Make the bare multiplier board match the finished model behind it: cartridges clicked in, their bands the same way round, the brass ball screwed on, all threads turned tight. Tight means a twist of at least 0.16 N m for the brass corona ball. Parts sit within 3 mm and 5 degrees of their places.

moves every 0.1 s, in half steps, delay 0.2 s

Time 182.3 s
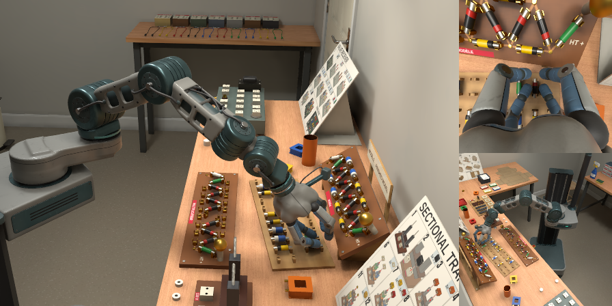C526 R559689521557582505449540424028t500476657i523500657m500524658r476500657e467601547

R496526499500498500500
R496530499
R498524499
R500514500
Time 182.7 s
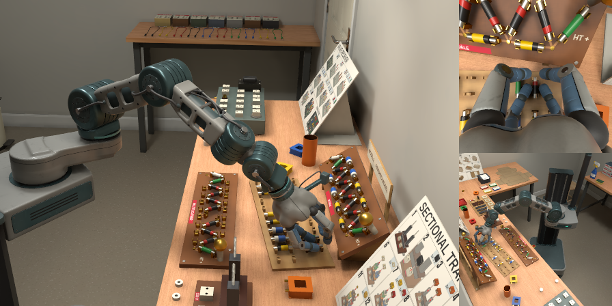C526 R558692521557582506450540423028t500476657i523500657m500524658r476500657e467603547

hold
hold
Rt500505500i495500500m500496501r504500501
hold
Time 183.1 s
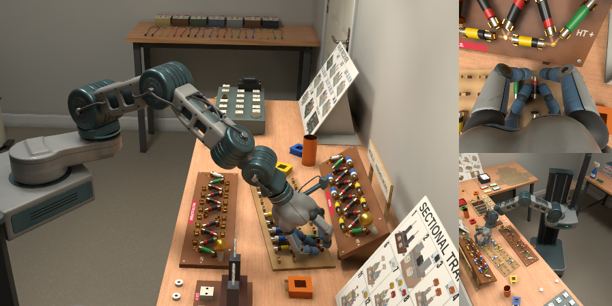C526 R558694521557582506450540423027t500476657i523500657m500523657r477500657e468604546

Rt500505500i495500500m500496501r504500501
Rt500505500i495500500m500501500r499500500
Rt500503499i496500498m500495498r505500498
Rt500509495i486500492m500484491r516500491
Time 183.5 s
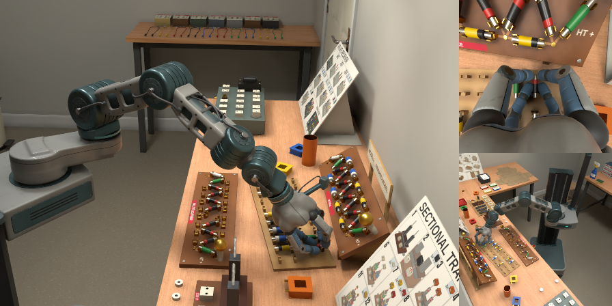C526 R558694521557582506450540423019t500481658i519500657m500519658r481500658e468604546

Rt500515490i475500484m500472483r528500483
Rt500519487i471500479m500465476r534500476
Rt500513492i480500486m500469480r531500480
Rt500514491i478500484m500467477r533500477
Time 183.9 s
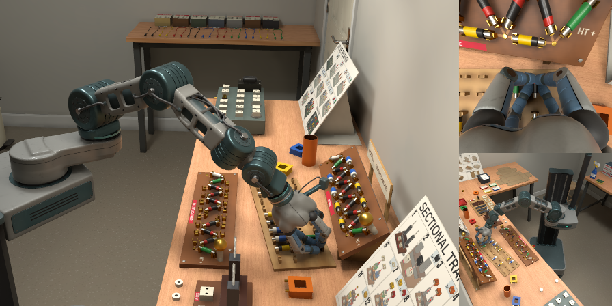C526 R558695521557582506450540423009t500490653i508500652m500517656r483500656e468604546

R500498500
R500488500
R500478500
R500468500
R500464500
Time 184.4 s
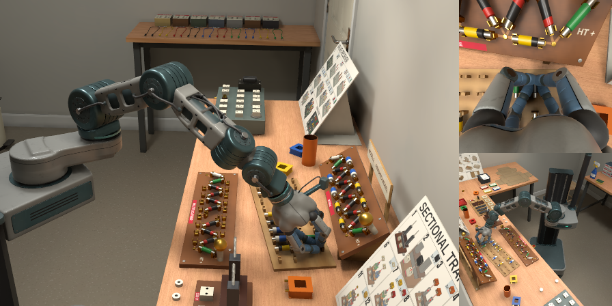C526 R558694521557582506450540423007t500490653i507500652m500517656r483500656e468604546

R500476500
R500492500
hold
hold
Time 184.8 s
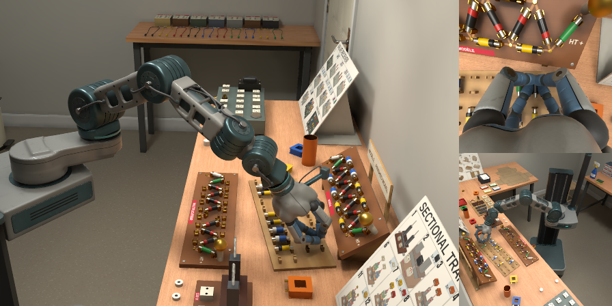C526 R558688521557582506450540423007t500490653i507500652m500517656r483500656e466601547

R497482500502502501500
R491462505502506501500
R462440519502512501500
R427430537503520502500
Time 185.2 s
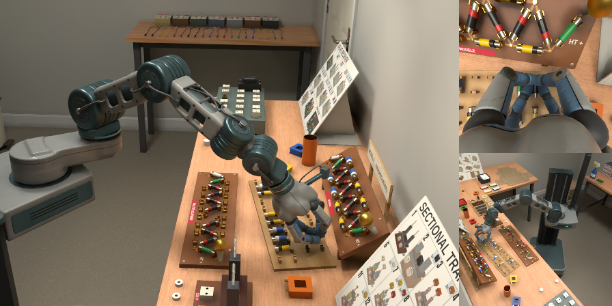C526 R558687521557582506449540424007t500490653i507500652m500517656r483500656e466600547

R391440554505530504500e412424586
R368464564506538505500
R357484571505542504500
R356500570505544504500
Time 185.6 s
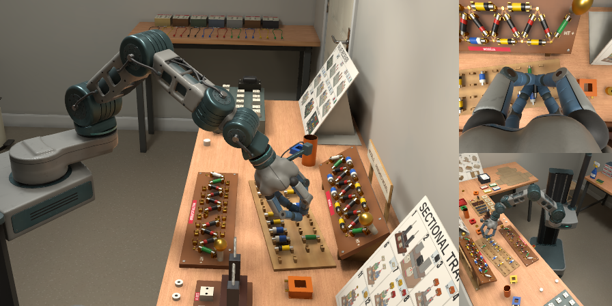C526 R544674528556583500439542433008t500490653i507500652m500517656r483500656e453586559

R356518570503544502500
R361534566504542501500
R383560555503534500500
R412578540503526500500
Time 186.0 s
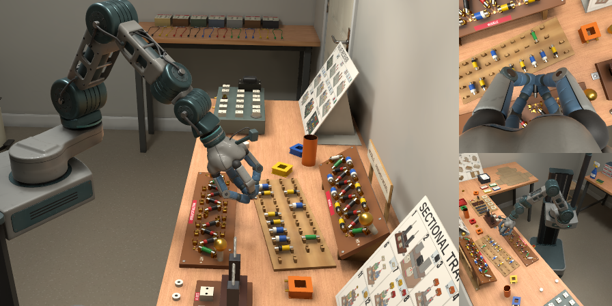C526 R514673542554583486421544457008t500490653i507500652m500517656r483500656e430573579

R451572523502518501500
R480552509500510500500
R495532503
R499516502
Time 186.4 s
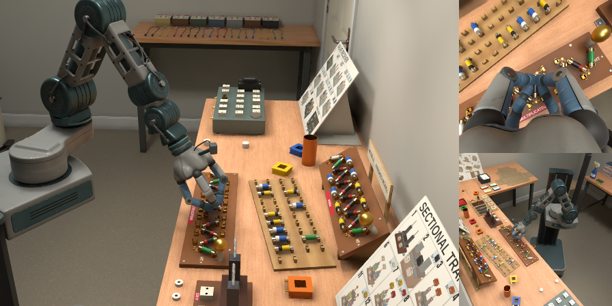C526 R495687551551583477415546475008t500490653i507500652m500517656r483500656e425573585

R500504500
hold
hold
R500504500
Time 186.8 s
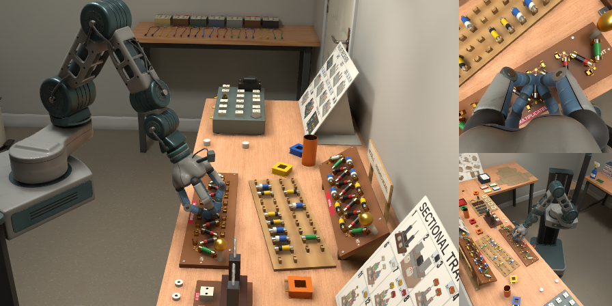C526 R494691552551583476414546476008t500490653i507500652m500517656r483500656e428575584

R502506501
R502508501
R500508500
R500508500
R498510499
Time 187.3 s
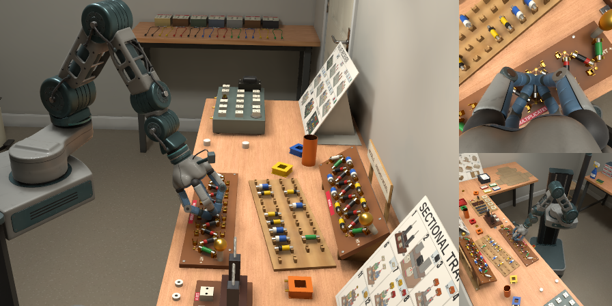C526 R494692552551583476414545476008t500490653i507500652m500517656r483500656e429576584

hold
R499508502500502503500
hold
hold
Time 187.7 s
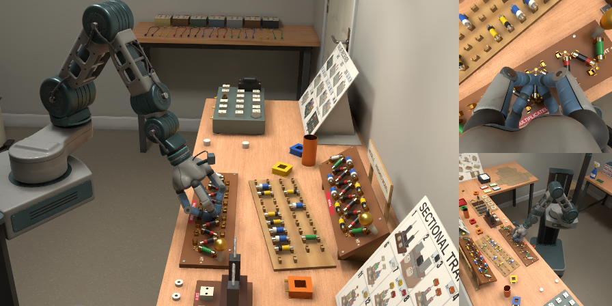C526 R494693552551582476415546476007t500490653i507500652m500516656r483500656e430576583

R497504500t500510494i484500489m500475485r526500485
R497500500t500504498i494500497m500491496r509500496
R497500500500500500500t500499500i501500500m500501500r499500500
R497498500t500497500i503500500m500503500r497500500
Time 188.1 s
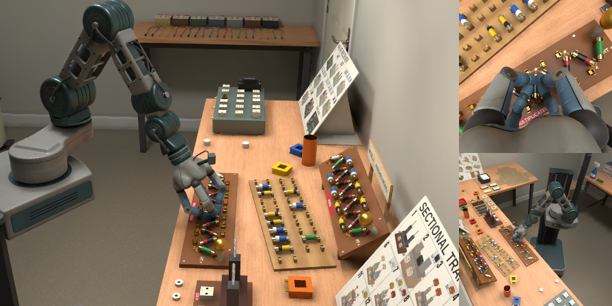C526 R494693552550583475414545476007t500490653i507500652m500516656r483500656e430576584

R493486505492498507500t500496499i504500499m500504499r496500499e487496520
R489474511487496513500i503500499e478488534
R493474509491498508500t500498500i502500500e479490527
Rt500496502i506500502m500502500r499500500e490498510
